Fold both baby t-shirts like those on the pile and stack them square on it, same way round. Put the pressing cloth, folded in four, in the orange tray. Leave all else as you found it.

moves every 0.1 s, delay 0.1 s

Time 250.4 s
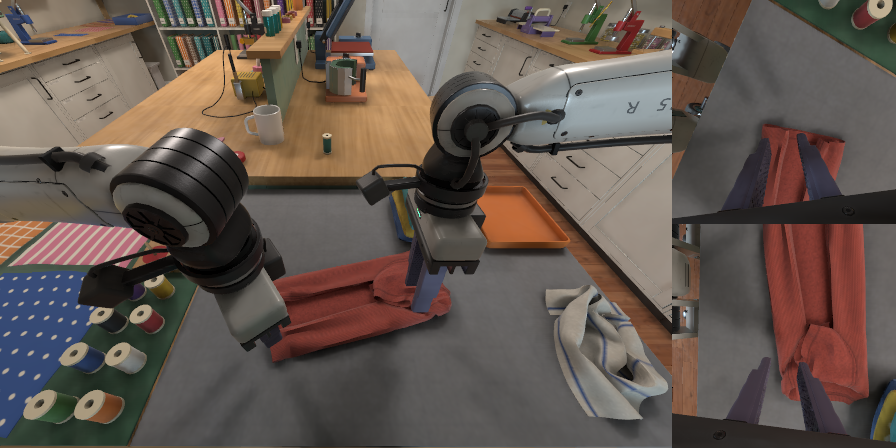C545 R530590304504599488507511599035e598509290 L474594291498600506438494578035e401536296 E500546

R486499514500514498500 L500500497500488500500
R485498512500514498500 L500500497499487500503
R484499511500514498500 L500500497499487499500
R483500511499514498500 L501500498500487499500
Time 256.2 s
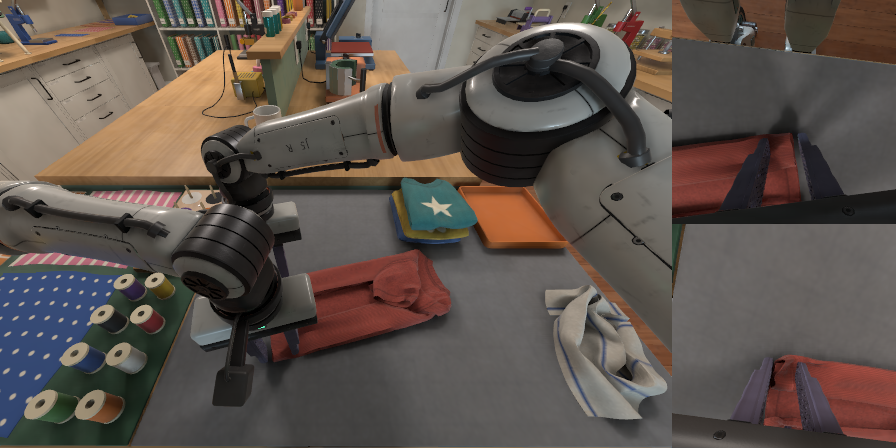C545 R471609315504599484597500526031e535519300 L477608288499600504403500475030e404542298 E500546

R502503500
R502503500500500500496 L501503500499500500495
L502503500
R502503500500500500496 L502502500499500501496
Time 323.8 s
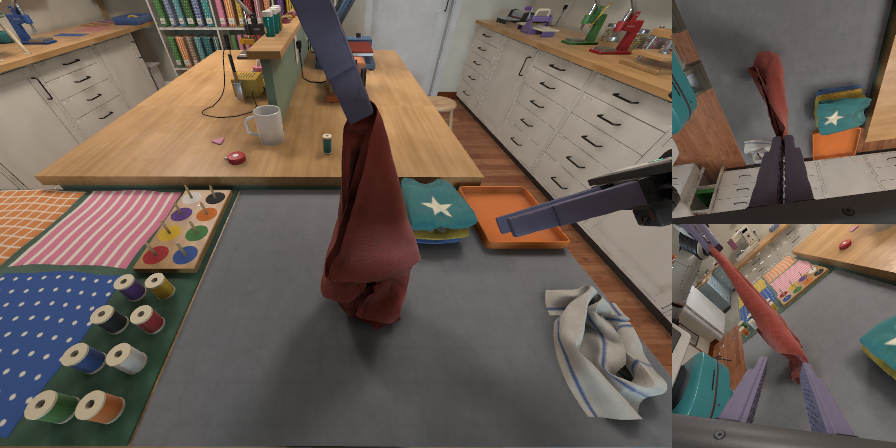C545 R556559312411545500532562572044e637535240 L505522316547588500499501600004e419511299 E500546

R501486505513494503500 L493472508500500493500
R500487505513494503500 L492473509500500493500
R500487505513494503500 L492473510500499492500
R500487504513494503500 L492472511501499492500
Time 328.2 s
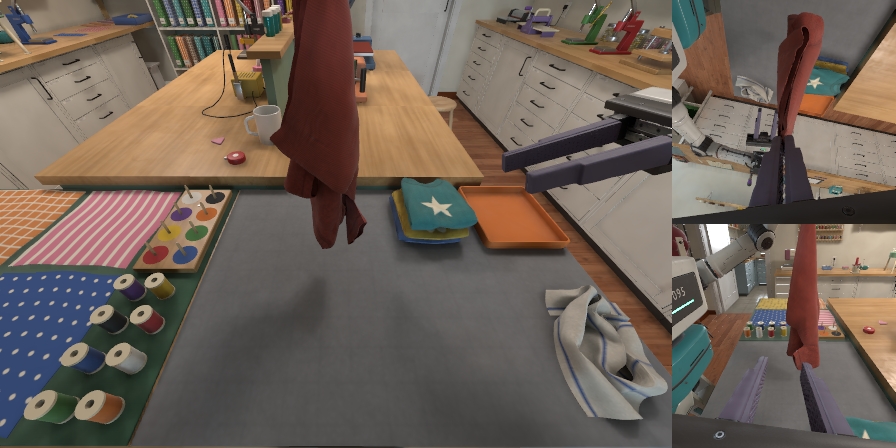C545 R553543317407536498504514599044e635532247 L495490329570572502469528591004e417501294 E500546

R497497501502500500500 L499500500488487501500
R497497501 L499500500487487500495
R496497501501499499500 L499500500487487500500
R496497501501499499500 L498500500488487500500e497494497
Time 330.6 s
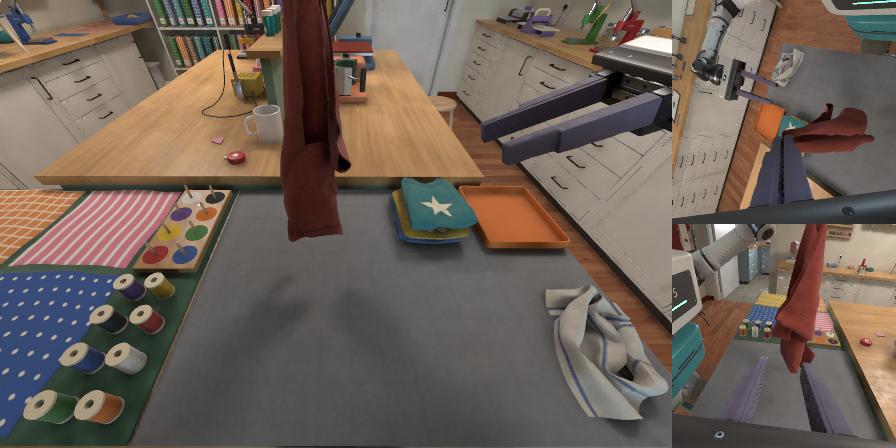C545 R544535320409541499501504600044e633528254 L490490329565576501435557449002e415495289 E500546

R496498501502499499500 L497500500488486500500
R497497501 L497500500488487500500
R497497501501500499500 L497500500488487500500
R497497501 L497500500489487501500
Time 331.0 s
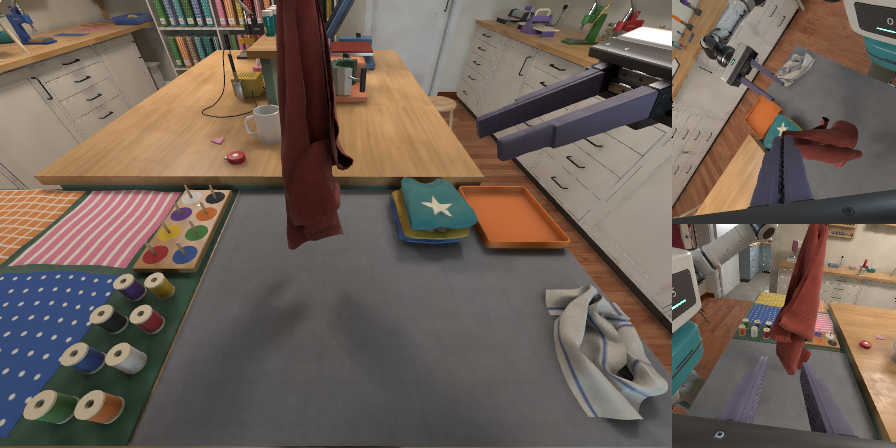C545 R542534321409542499500502600044e632527255 L489490329565576501448545427002e414494288 E500546

R497497501501499500500 L497500500490488501500
R497498501 L498500500490489500500
R497499501501500500500 L498500500492490500500
R498498501 L498499499493492500500e497496496
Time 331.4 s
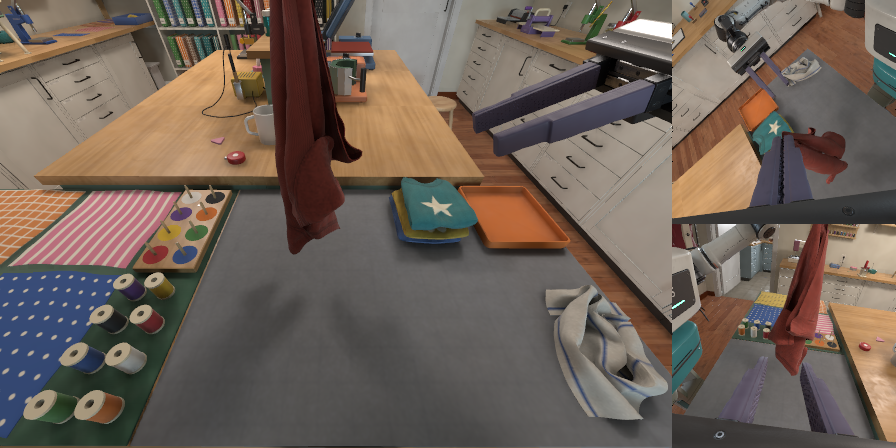C545 R541533321409542499499501600044e632526256 L488490329564577501462533414002e414493287 E500546

R499498500 L499499499494494500500
R499499500 L499500500496495500500
R499500501500500499500 L500501501498497500500
L500500500499499500500
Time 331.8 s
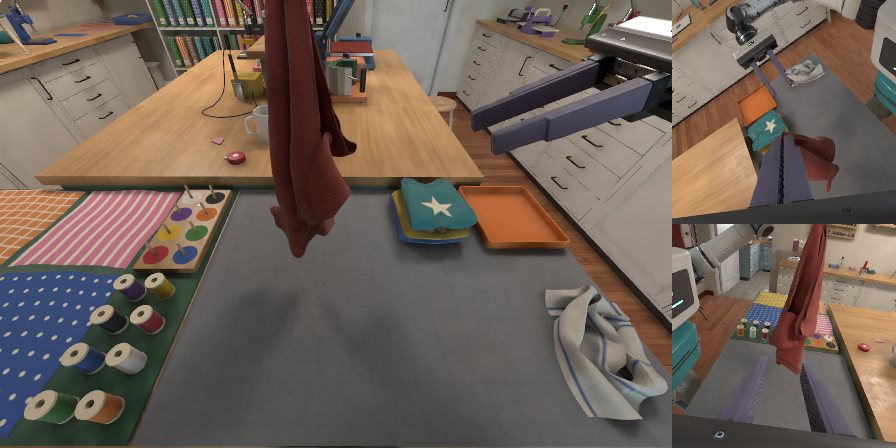C545 R540533321410543499499500600044e632526257 L488490328564577501468528409002e413493286 E500546

hold
hold
hold
hold
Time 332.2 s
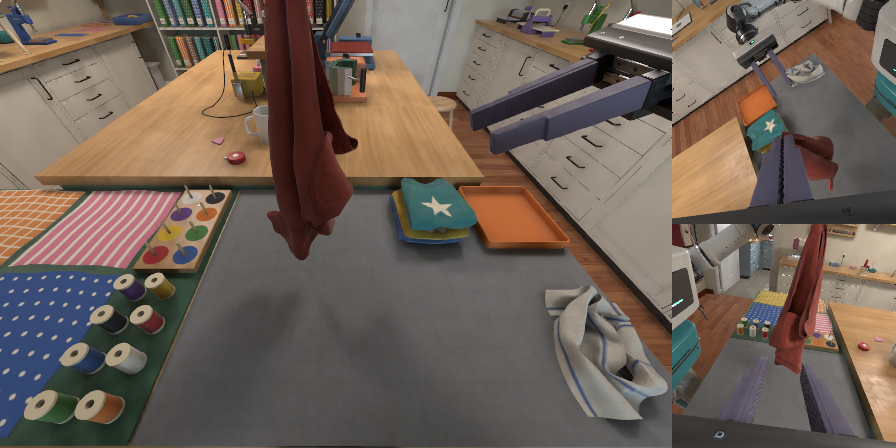C545 R540532321410543499499500600044e632526257 L488490328564577501468527409002e413493287 E500546

hold
hold
hold
hold
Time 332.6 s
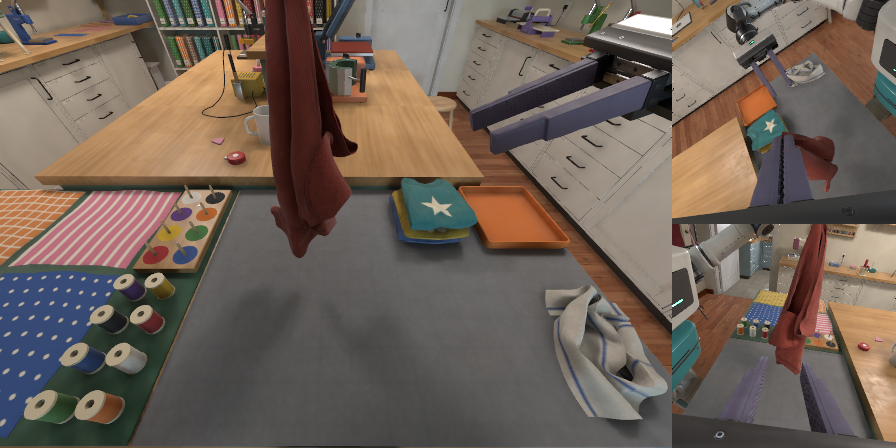C545 R540532321410543499499500600044e632526257 L488490328564577501468527409002e413493287 E500546

hold
hold
hold
hold
hold
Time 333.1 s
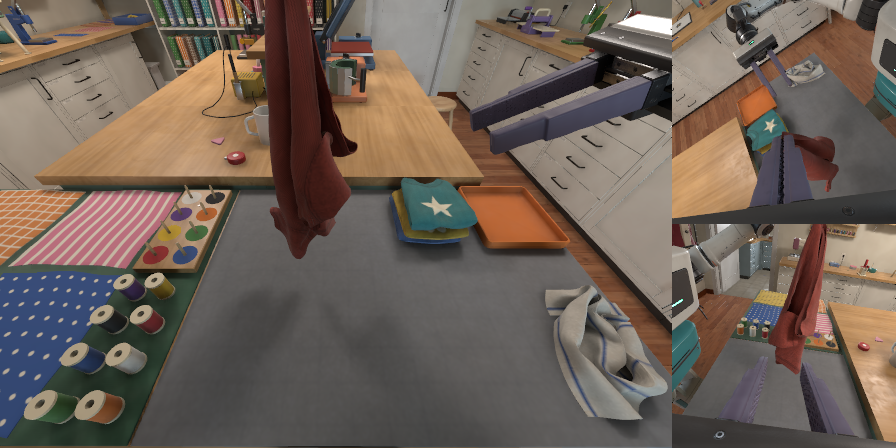C545 R540532321410543499499500600044e632526257 L488490328564577501468527409002e413493287 E500546

hold
hold
hold
R495500500500501500500
R490500501500502500500
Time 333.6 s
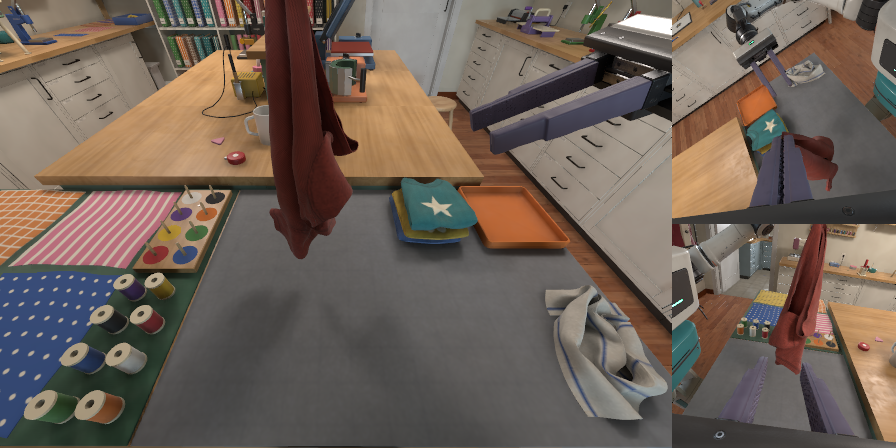C545 R540532321410543499499500600044e632526257 L488490328564577501468527409002e413493287 E500546

R484499502500504500500
R480500502500506500500
R478500502501506499500
R478500503500506499497e498493502
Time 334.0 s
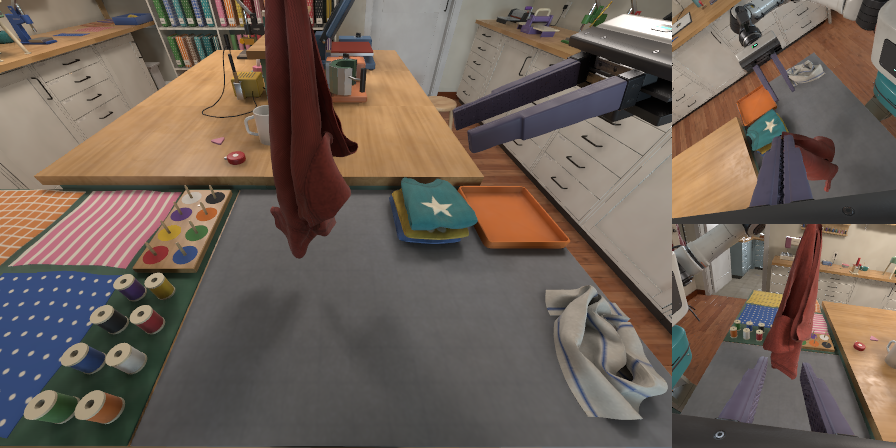C545 R532533322410543505506500600044e631525258 L488490328564577501468527409002e413493287 E500546

R477501504500506500500e497491503
R478501504500506500496e497493504
R479501504500507500500
R479501505500507499500
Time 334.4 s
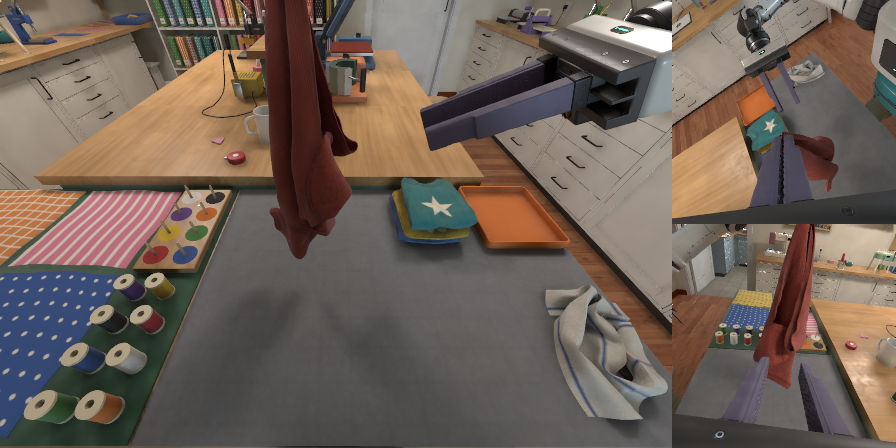C545 R523533324411544514515500599040e630522259 L488490328564577501468527409002e413493287 E500546

R480501506500506499500
R480502506500506500500
R480503506500505500500
R480503506500503500500
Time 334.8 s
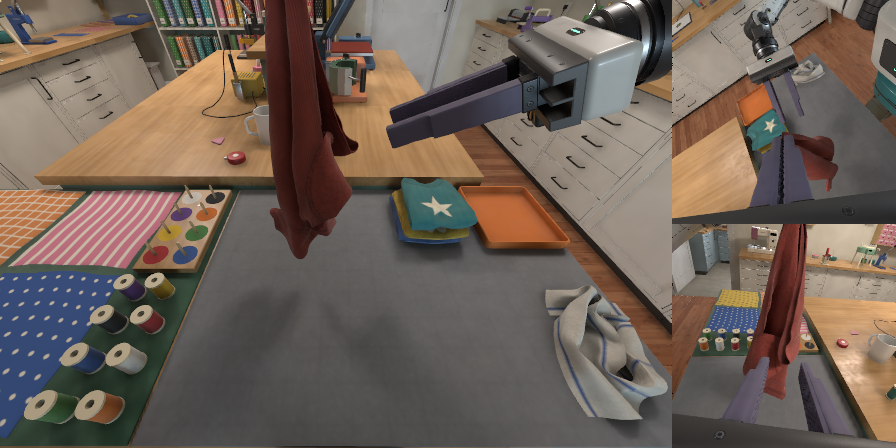C545 R513534326413545522524500597040e627518264 L488490328564577501468527409002e413493287 E500546

R481506505
R481509505
R482511505
R483511505
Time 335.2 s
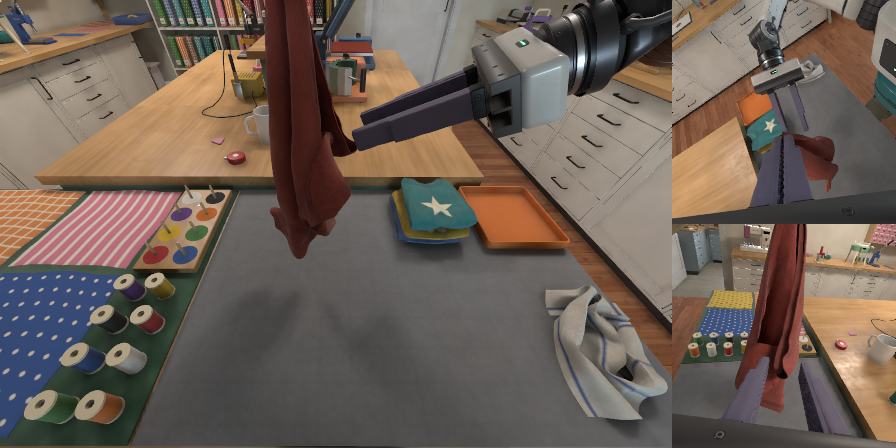C545 R505537329414545523526500597040e623516270 L488490328564577501468527409002e413493287 E500546

R486509504
R491507503
R496504501
hold
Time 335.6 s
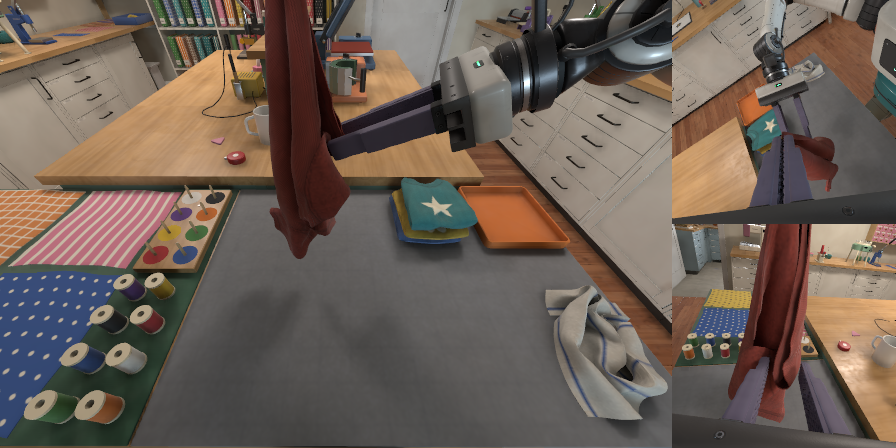C545 R500540330414545523526500597040e620515273 L488490328564577501468527409002e413493287 E500546

R500500500
hold
hold
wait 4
R501499500500500499495
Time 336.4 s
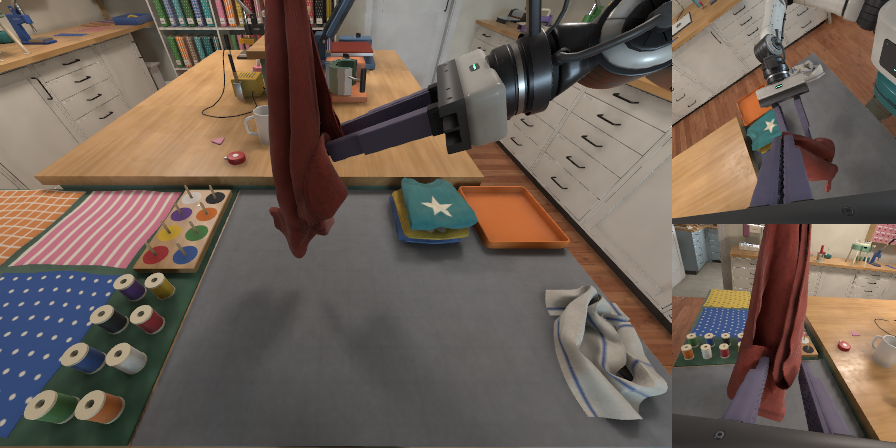C545 R499540330414545523526500597040e620515273 L488490328564577501468527409002e413493287 E500546

R502498500500501499493
R502497500
R503498499
R503498500500500500494
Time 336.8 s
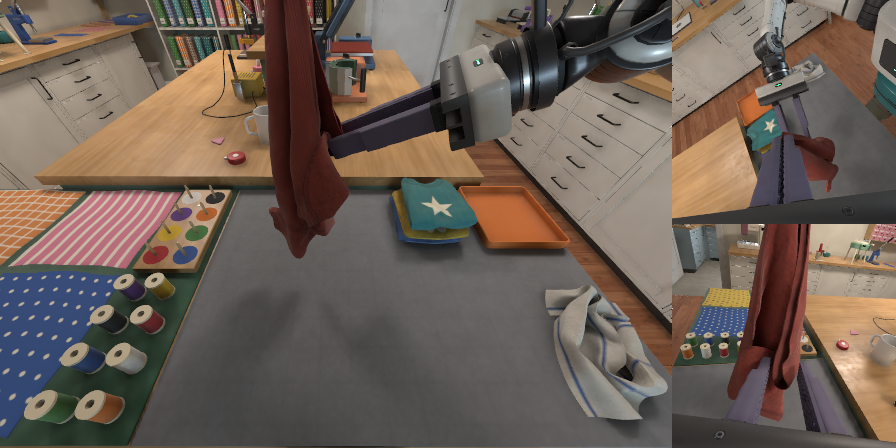C545 R501539330414545524527500596033e621514272 L488490328564577501468527409002e413493287 E500546

R503498500
hold
hold
hold
R500500500500500500486
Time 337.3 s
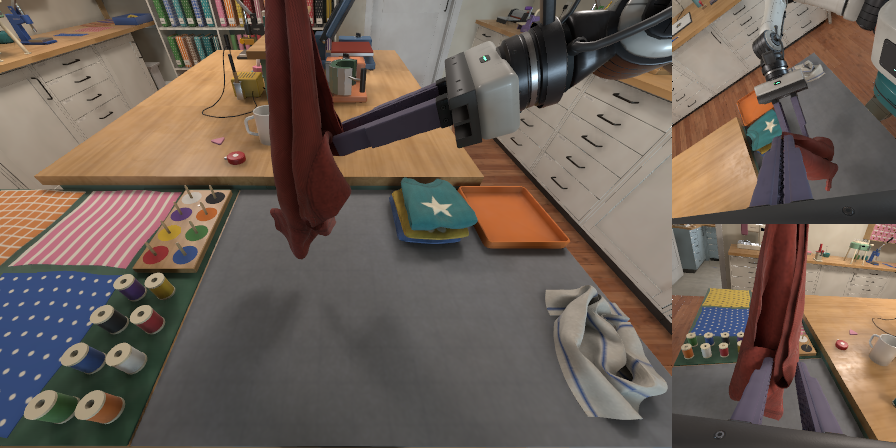C545 R501539330414545524527500596030e621515272 L488490328564577501468527409002e413493287 E500546

hold
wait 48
R500500500500500500492
R500500500500500500492
R500500500500500500492
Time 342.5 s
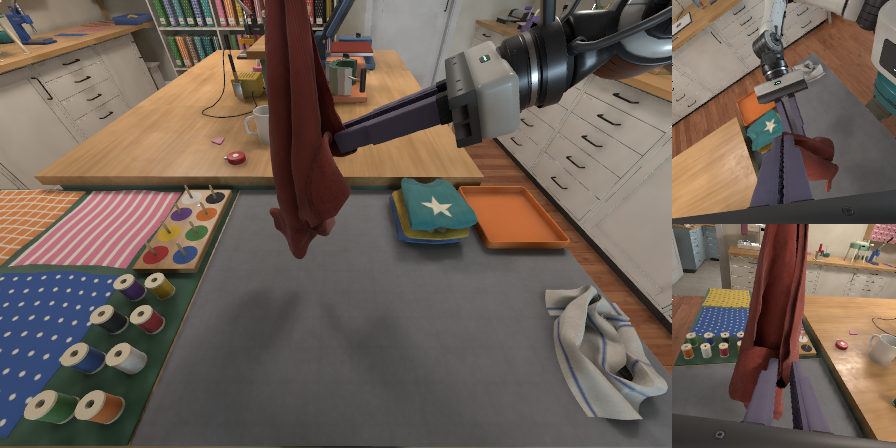C545 R501539330414545524527500596016e621515272 L488490328564577501468527409002e413493287 E500546

hold
R500500500500500500495
hold
hold
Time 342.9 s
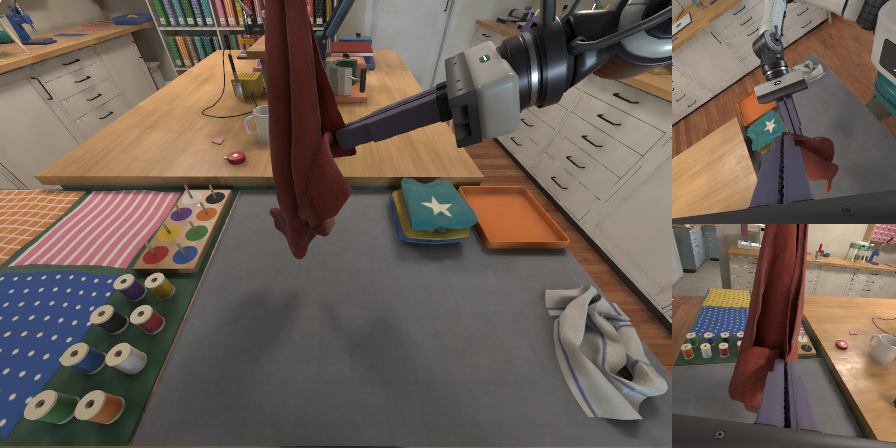C545 R501539330414545524527500596003e621515272 L488490328564577501468527409002e413493287 E500546

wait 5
R501499500500500499500 L499500500501502500500
R502498500500499498500 L498501500503504501500
R503497500500499497500 L497501501504506501500
R504496500500499497500e499493498 L497501501505508501500
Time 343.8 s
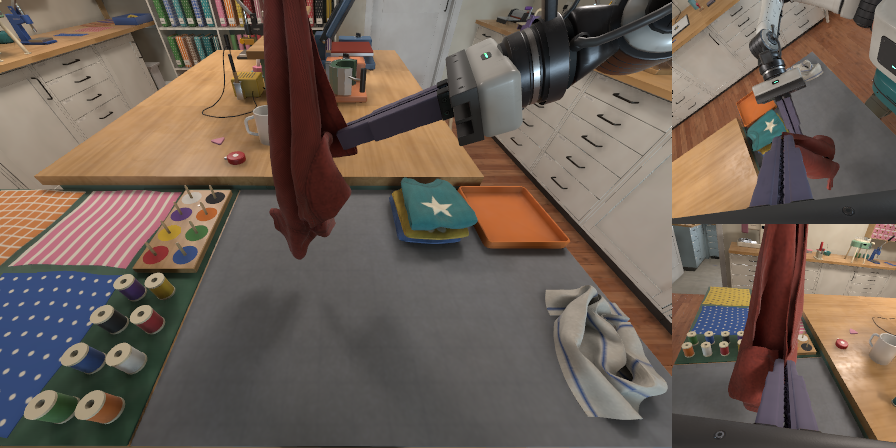C545 R502538330415547523526499597003e621514272 L487490328564577500464530412002e413493287 E500546

R505495501500500497500 L496502501505509501500
R505496501500499496500 L496502500506510502500
R506495501500499496500 L495502501508512502500
R507494501500499495500 L495503501509513502500
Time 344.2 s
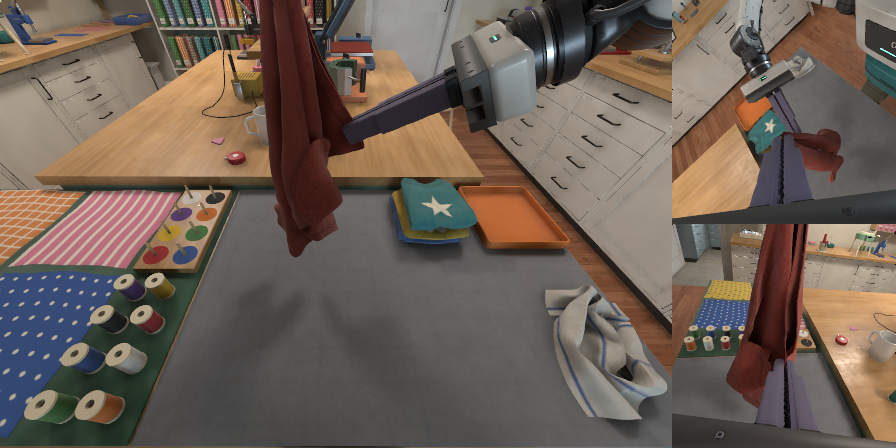C545 R504537330417552522525498597003e620511271 L485491329562579498451536421002e415493288 E500546

R506493500500499495500 L495504501509514502500
R506493501500499495500 L495503501509514503500
R506494501500498495500 L495503501509514502500
R506493501501498495500 L496503501509514502500
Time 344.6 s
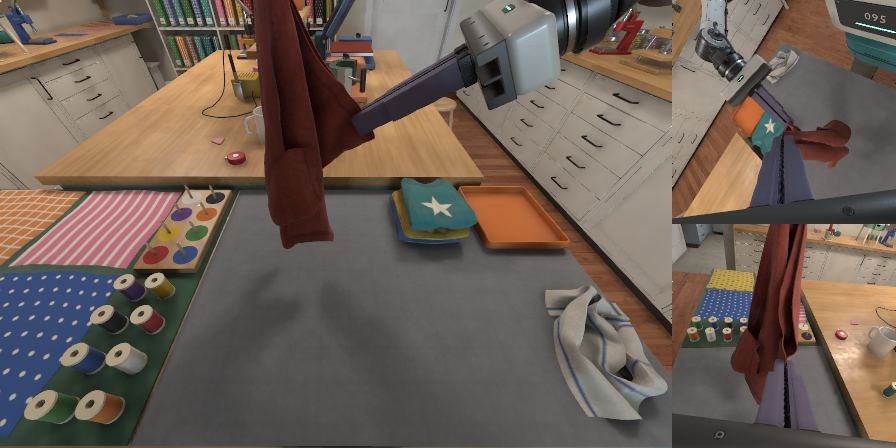C545 R507534331421558521523496597003e618508271 L483492329558581496435544439002e417493289 E500546

R505493501501499495500 L495504501509514502500
R506493501500499494500 L496504501509514503500
R506493501500499494500 L496504501509514503500
R505493501500499495500 L496503501509514502500e501495497
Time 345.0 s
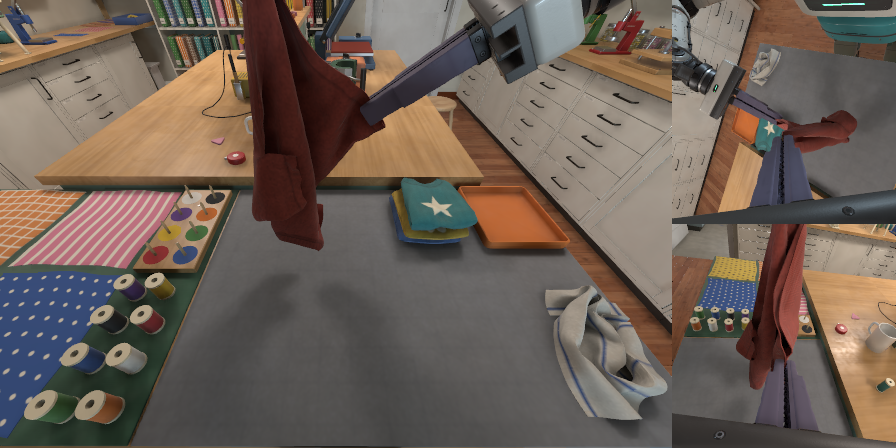C545 R510530331426564520520494598003e616505272 L481494330555584495422549461002e419493289 E500546

R505493501500499495500 L496503501509514502500e499494495
R505493500501498495500 L496503501509514502500e500495496
R505493500501498495500 L497504501509514502500e500497497
R505493501500499495500 L497504501509514502500e500497498
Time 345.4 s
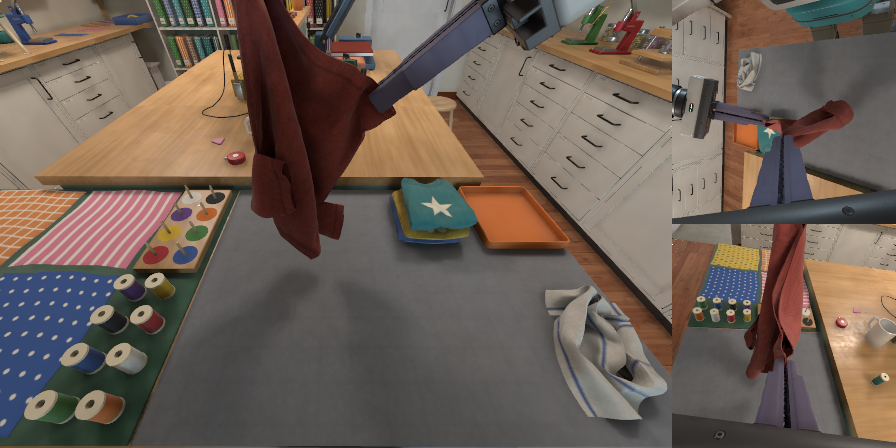C545 R512527331430569518518492598003e614501272 L480496330551586495415550485002e419491288 E500546

R505493501500499495500 L496504501509514502500e499498499
R504493501500499495500 L496504501509514502500e499498499
R504493501500499495500 L497504501509514502500e499498499
R504492501500498494500 L497503501509514502500e499499499
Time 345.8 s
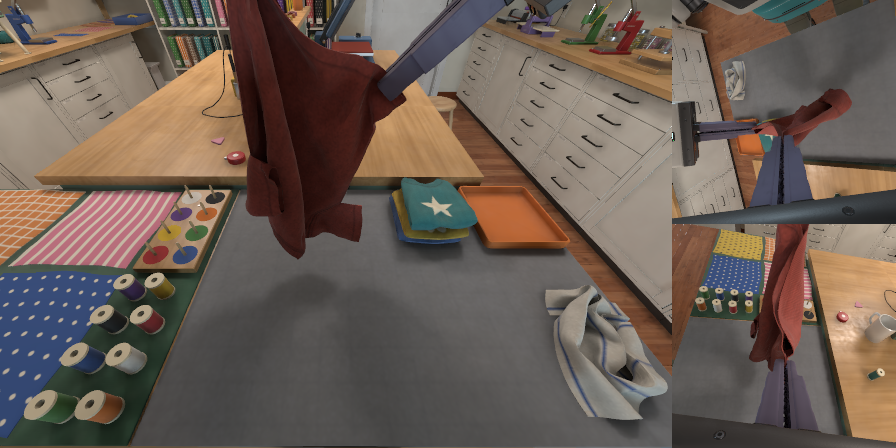C545 R514524332435574517516491598003e610498273 L478497331547588497413547511002e418490287 E500546

R505492501501498495500 L497504501509514503500
R504493501501499495500 L497504501509514503500
R504493501500499495500 L498504501509514502500
R504492500500499495500 L497504501509514502500e494499498
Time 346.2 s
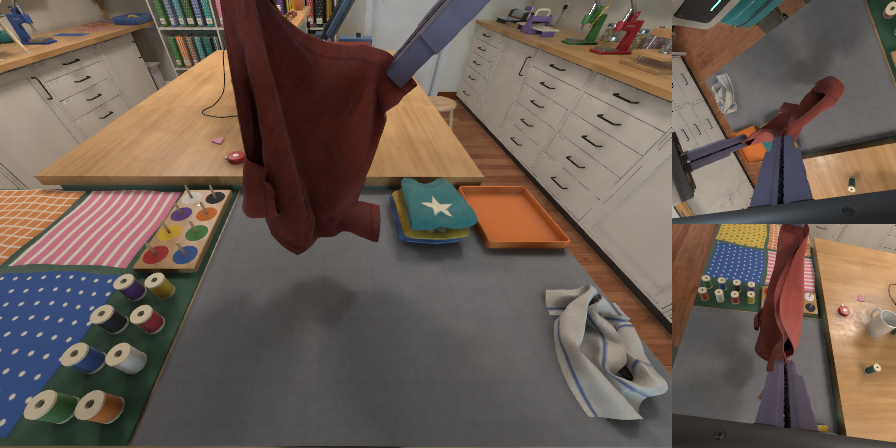C545 R516521332441579516513489599003e606494274 L477499331543590499416541536002e417491287 E500546

R504492501500499495500 L496505501509514502500e493496495
R504492501500498494500 L497504501509514502500
R504493501500498495500 L497504501509514502500
R504492501501499495500 L498505501509514502500
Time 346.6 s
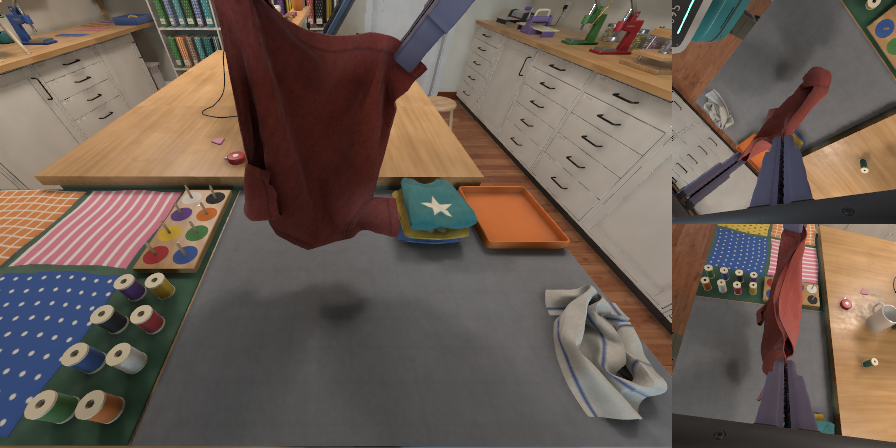C545 R518517333448584515509488599003e602491275 L476501332541591502425532558002e415491286 E500546

R504492501501499495500 L498505501509514502500
R503492500500499495500 L497504501508514502500
R504492501500499495500 L497504502508514502500
R504492501500498495500 L498505501509514502500
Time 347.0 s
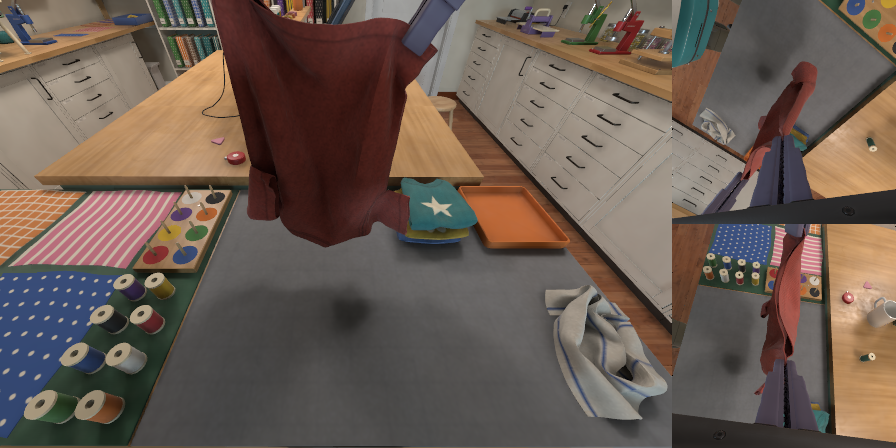C545 R519514333454587514507488599003e598488276 L474503332539592506439521576002e413493286 E500546

R503492501500498495500 L499505501509514502500
R502492501500499494500 L498505501509514502500
R503492501501499495500 L498505501508513502500e493502498
R503493501501499496500 L499504501507511502500
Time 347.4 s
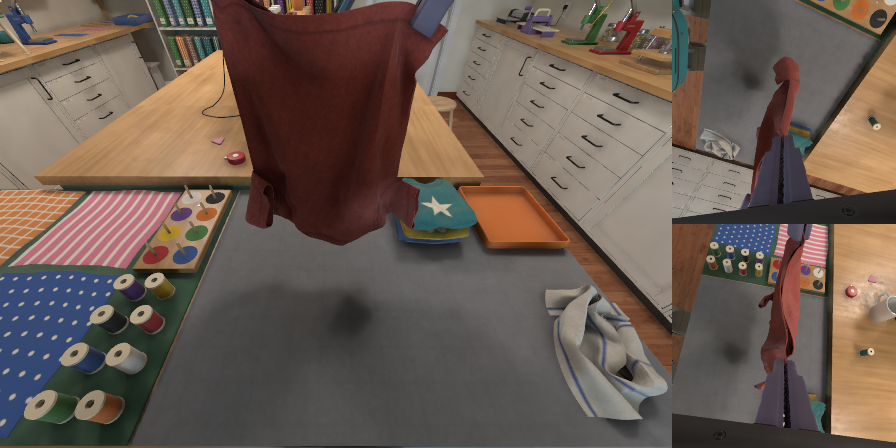C545 R521510333461591514504487599003e592485276 L474505333538592510456508590002e409494286 E500546

R502494500500499497500 L500503500506509501500
R501495500500499497500 L499503501505508501500
R500496501500499497500 L499503501504507501500
R501497501 L500502500503505501500
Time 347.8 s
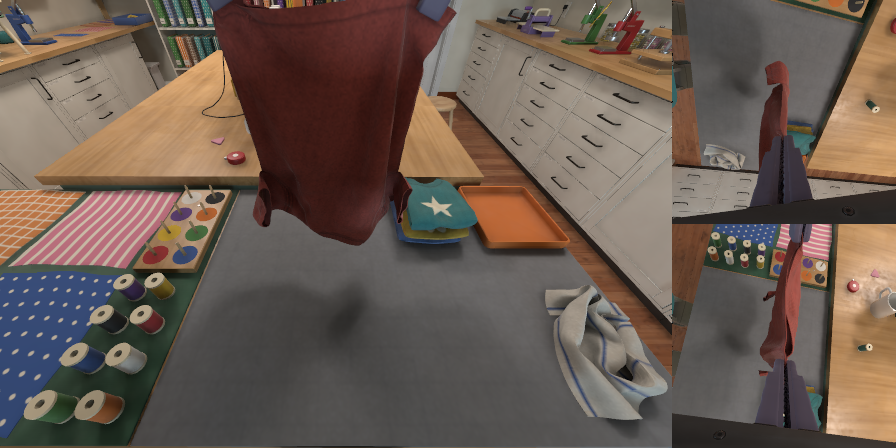C545 R521508333465593513502486599003e589483277 L473507333537592513469499595002e408496286 E500546

L500501500502503501500
hold
hold
hold
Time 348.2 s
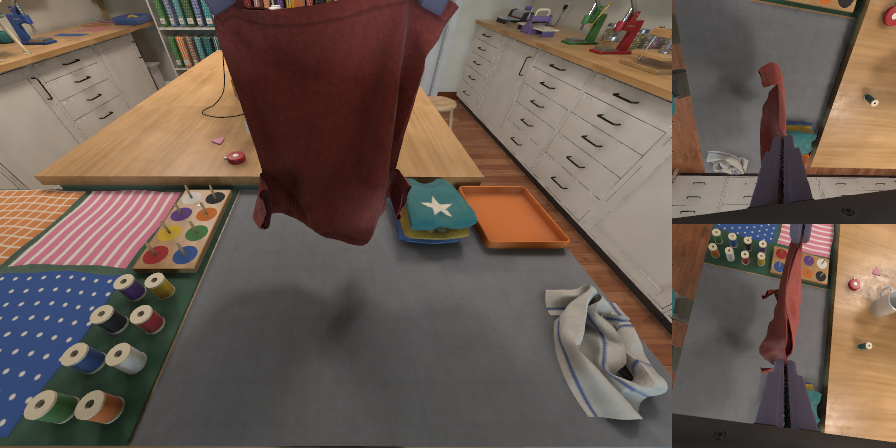C545 R522507334466593513501486599003e588483277 L473507333537592514473496596002e407496286 E500546

hold
hold
hold
hold
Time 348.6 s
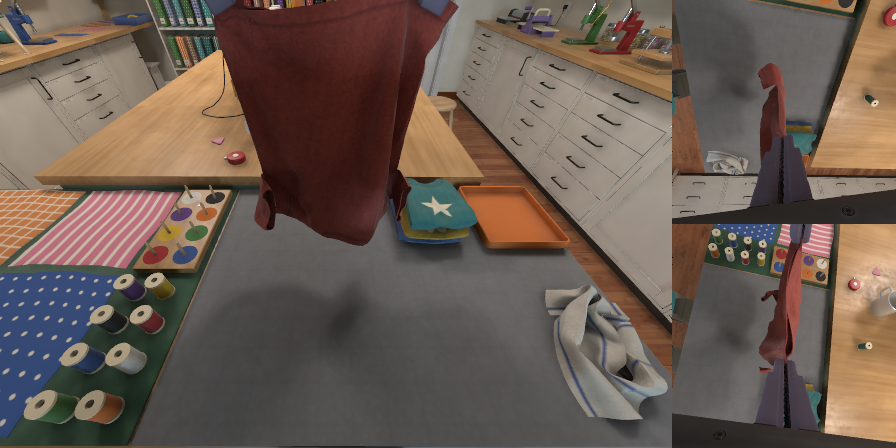C545 R522507334466593513501486599003e588483277 L473507333537592514472497596002e407496286 E500546

hold
hold
hold
hold
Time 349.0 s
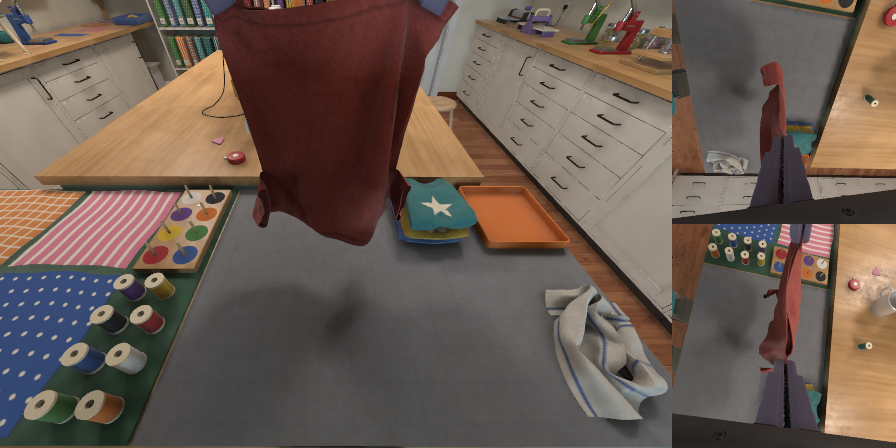C545 R522507334466593513501486599003e588483277 L473507333537592514472497596002e407496286 E500546

hold
hold
hold
hold
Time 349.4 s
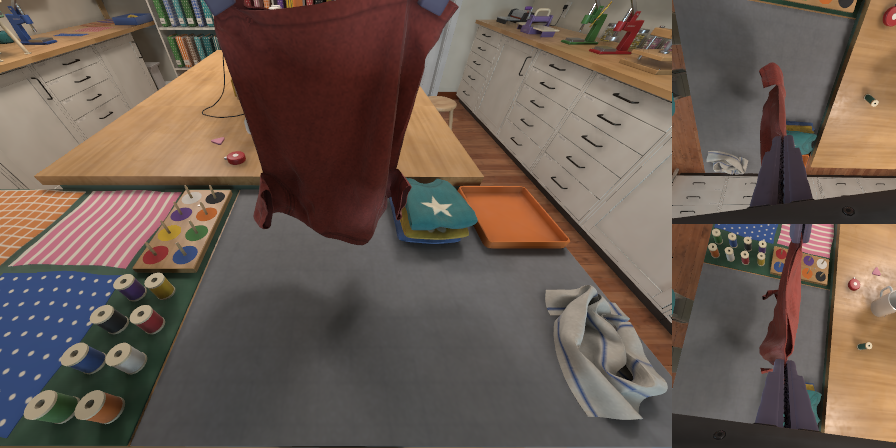C545 R522507334466593513501486599003e588483277 L473507333537592514472497596002e407496286 E500546

hold
hold
R501501500500500499500 L499501500500501501500
R502502500500500497500 L498502500501502502500
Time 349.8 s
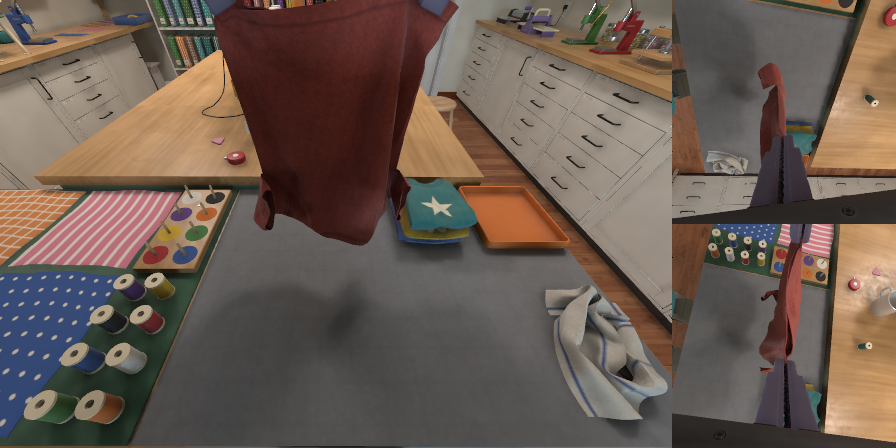C545 R522507334466593513501487599003e588483277 L473507333537592514473496596002e407496286 E500546

R502503500500500496500 L498504500501504503500
R503504500499500496500 L497505500500504504500e501496497
R503504500499500496500 L497505500500504504500e501494496
R503505500499500495500 L498504500501505504500e502495497
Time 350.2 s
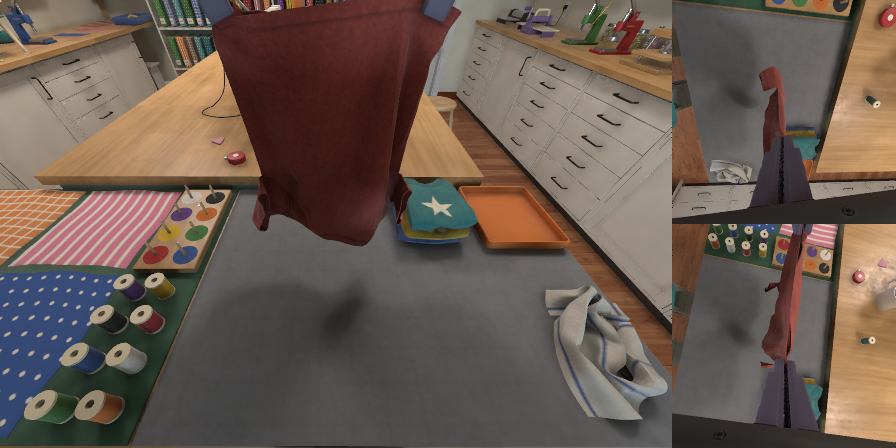C545 R523509334472595512501488599003e586482277 L472509333532594512478495597002e408494285 E500546

R503505499500500495500e494496498 L497504499501505504500e502495498
R503504500500500496500e496496498 L497504500501504505500e502495498
R503504500499500496500e495497500 L497504500501504505500e502495498
R503505500499500495500e495499501 L497505500501505504500e502495497
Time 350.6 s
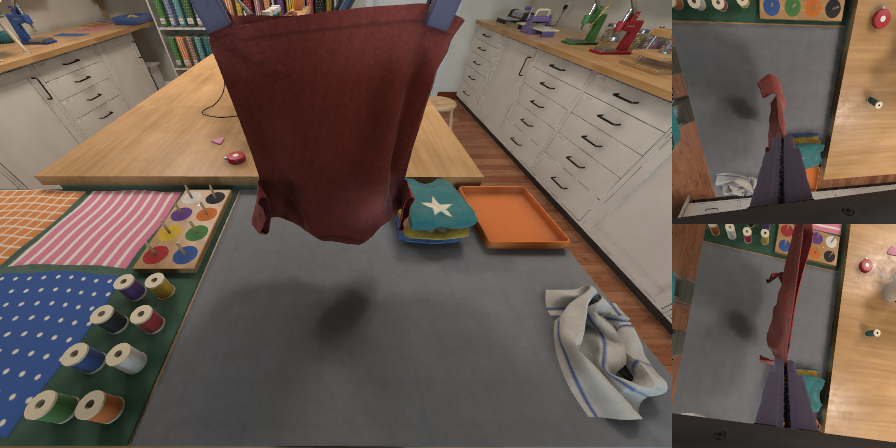C545 R524511334479597511500488599003e584481277 L471511333527596512486492599002e409493285 E500546

R503505500499500495500e495499501 L497505500501505504500e502496497
R503505500499500496500 L497504500500504504500e502497497
R503504500500500497500 L498504500500504504500e502496497
R503503500500500497500 L498503500501503503500e501496497
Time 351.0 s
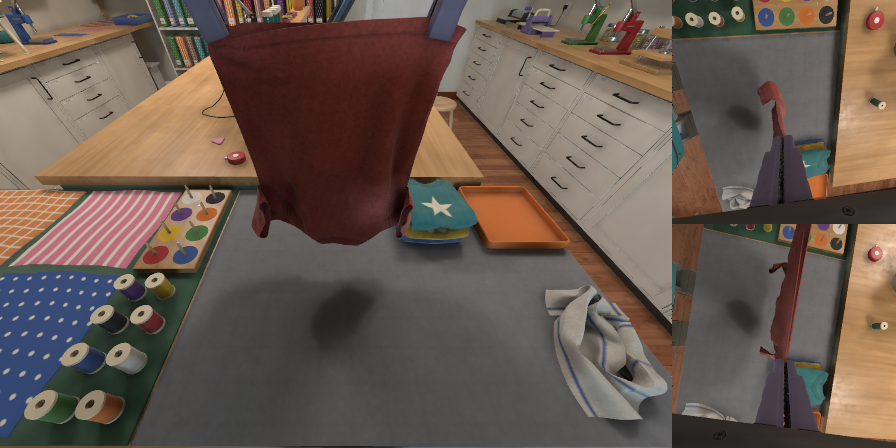C545 R525513334485598510499489599003e582480277 L470513333522597510493491599002e410491283 E500546

hold
hold
hold
hold
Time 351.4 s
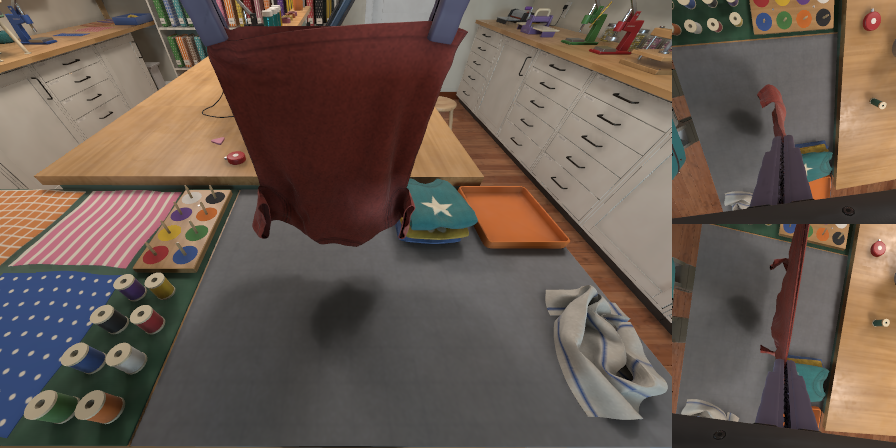C545 R526513334486598510499489599003e581480277 L469514333521597511494490599002e410490283 E500546

hold
hold
hold
hold
hold
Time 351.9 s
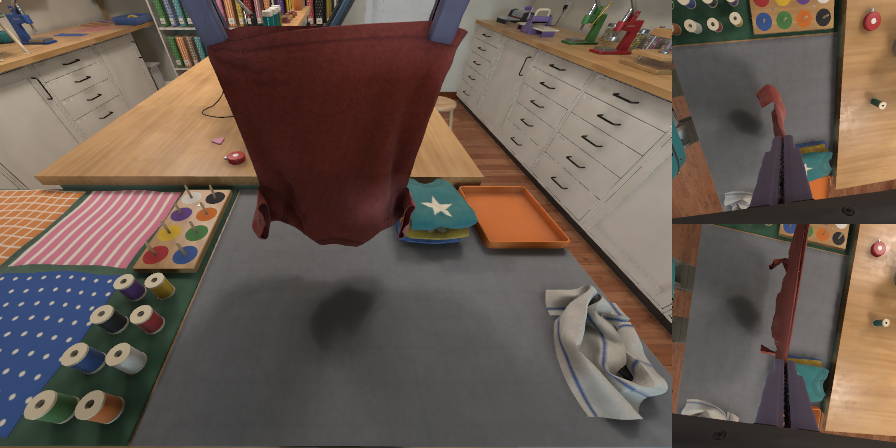C545 R526513334486598510499489599003e581480277 L469513333521597511494490599002e410490283 E500546

hold
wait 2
R498500498499502500500 L497500501500502501500
R496500495498504500500 L495500502500504501500
R493500493498505501500 L493501503500505502500
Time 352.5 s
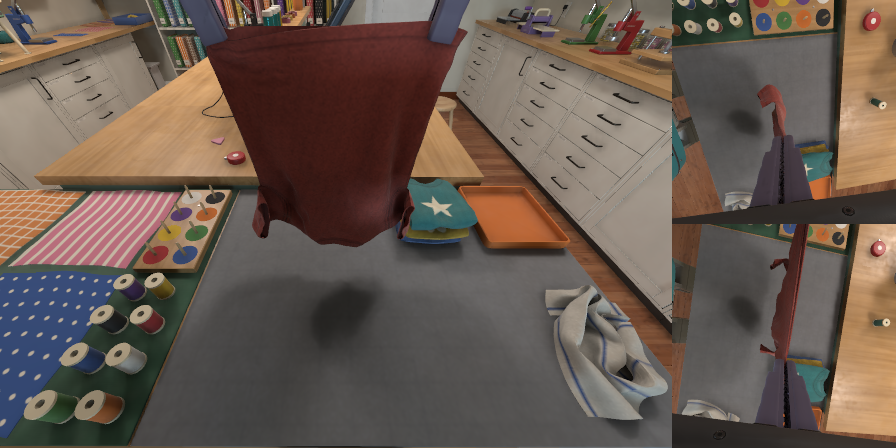C545 R525513333486599510502490600003e581480277 L469513333521597511496490599002e410490283 E500546

R492500491497506501500 L492501504501507502500e501497498
R490500489496507501500 L492500505501508502500e501494496
R488500487496509502500 L490500506501509503500e502496498
R486501485496510502500 L489501506501511503500e503499501
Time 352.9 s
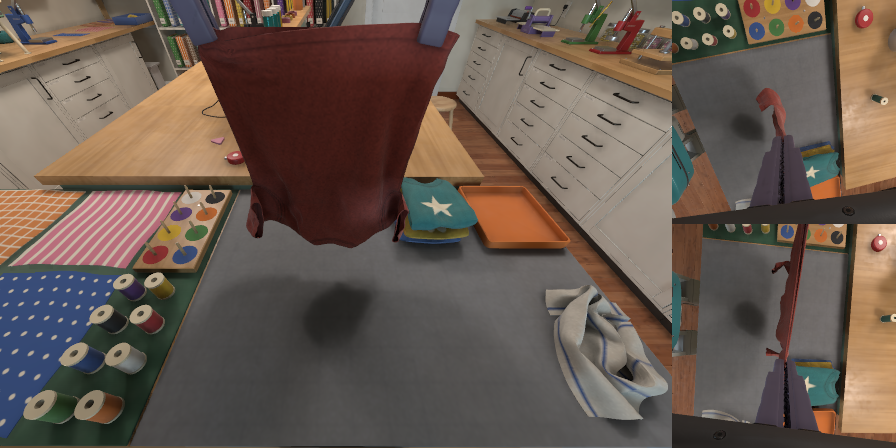C545 R521514329485599506512495599003e580479277 L465514335519598509507489599002e410489282 E500546

R485501485495510502500 L489501507501512503500e504499500
R483500485494511502500 L488500507501512504500e505496499
R483500485494511502500 L488500507501511504500e504497500
R483501485495511502500 L490501506501511504500e504499501
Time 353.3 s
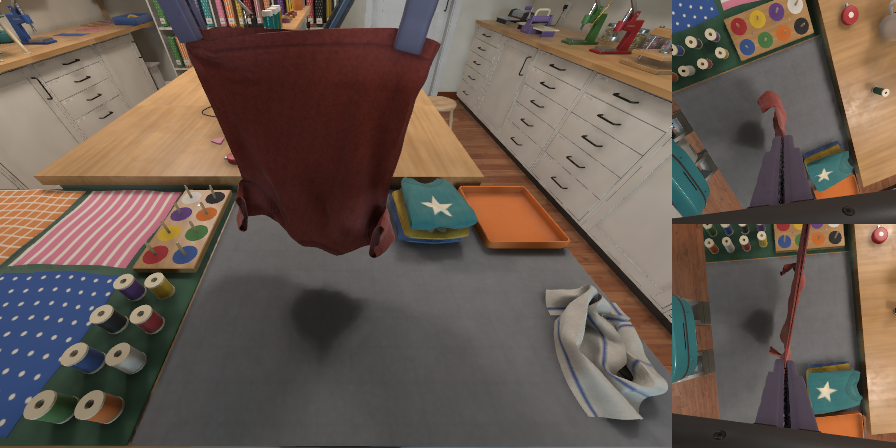C545 R514514322483599502528503596003e577477276 L460514338516599507525489596002e412488283 E500546

R483501485495511502500 L490501506501512504500e505498499
R482500485494511502500 L490501506501512503500e505496498
R481500485494511502500 L491500506502512503500
R481501486495511502500 L492500506502512504500
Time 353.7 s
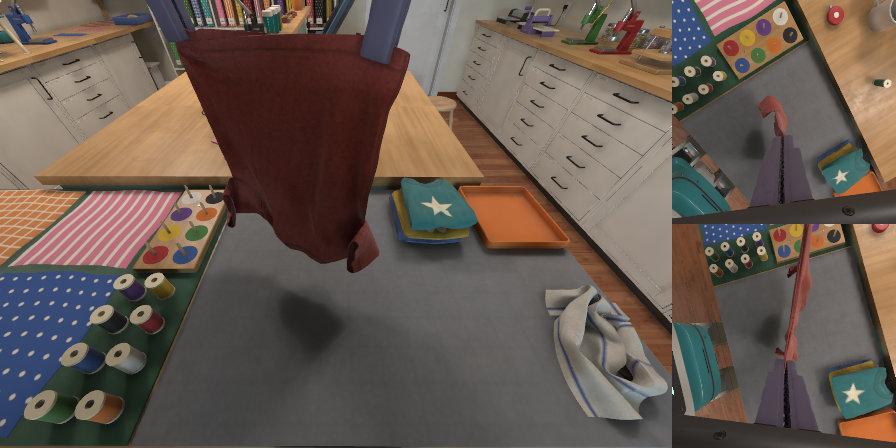C545 R506514316480598497543512589003e574476274 L456514341512599506542490590002e414487283 E500546

R481501486495511502500 L492501506501511504500
R480500486495511503500 L493501506501511503500e505498501
R479500486494511503500 L493501505501512503500e505495498
R479501487494511502500 L493500504501512503500e504497499
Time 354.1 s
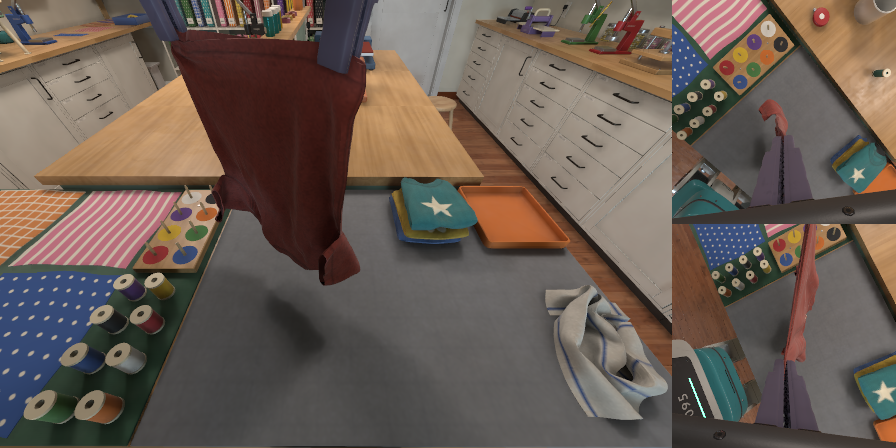C545 R497515309476597493557520580003e571474273 L453515343508600506558491581002e417487283 E500546

R479501488495511502500 L493501504501512503500e503500501
R478500488495510502500 L494501504501512504500
R478500487495510502500 L494501504501512504500
R478500488495511503500 L495501504502512503500
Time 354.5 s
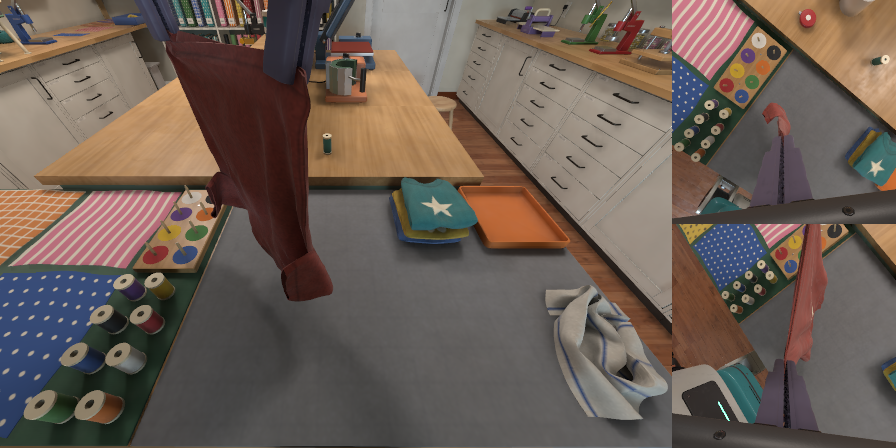C545 R488515304472595489569528567003e567473272 L450515345504600506573493568002e418487284 E500546

R478501488494511503500 L495501503502511503500
R477501489494511502500e489496495 L495500502501511503500e502498499
R476500490495511502500 L496500502501512503500e502497500
R476500490495511502500 L496500502501512503500e501498499
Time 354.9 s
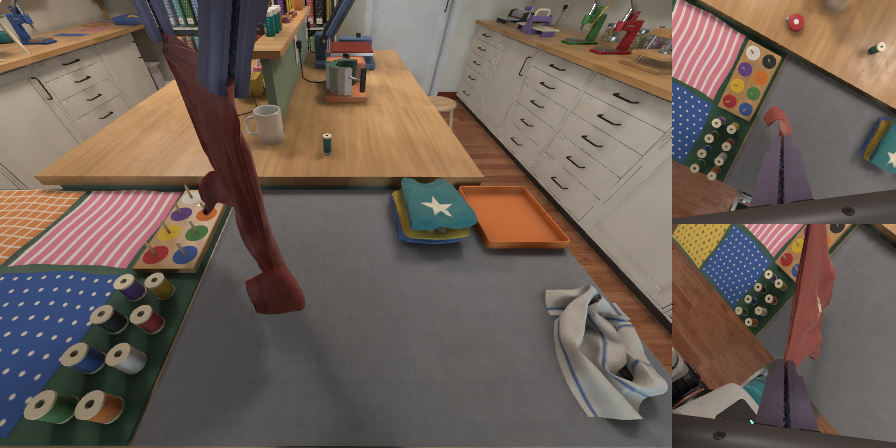C545 R478515299467593487578535552003e562472271 L448515346501600507584496555002e419486284 E500546

R477501490495511502500 L496501501501512503500
R476501491495511502500 L496501501501512504500
R476501491494511503500 L496500500501512504500e499495495
R476500491494511503500 L497501500501512503500e498494494
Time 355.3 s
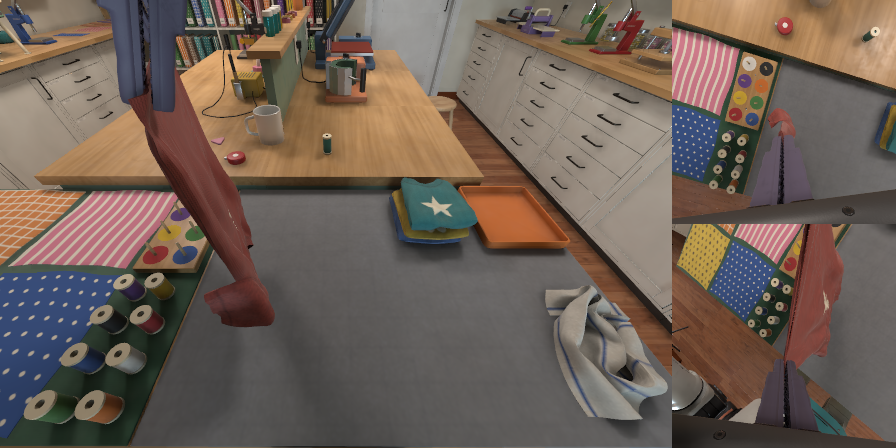C545 R467516295462591486584541536003e557471269 L446516346497600508592500538002e418485283 E500546

R476500492495511502500 L498500499501511503500
R475500493495511502500 L497501499501511503500
R475501493495511502500 L497500499501512503500
R477501494495510502500 L498500498501511503500
